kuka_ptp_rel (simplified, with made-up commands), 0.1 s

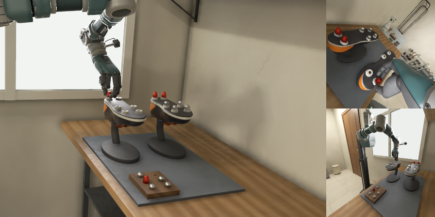R joints 101 25 -120 102 -95 99 -16, 494 -124 204, 1 1 -100, 2 -100 -1, 25, tips 15 27 124, 24 67 125, 6 67 125, -10 40 66, -22 39 60. Torso joints 750. Base. Camera -385 -1273 533, 69 68 -25, 72 -69 10

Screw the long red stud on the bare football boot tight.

PTP_REL {A1 0.89, A2 2.39, A3 -1.00, A4 4.34, A5 -6.68, A6 -3.33, A7 -8.01}
GRIP(25.6)
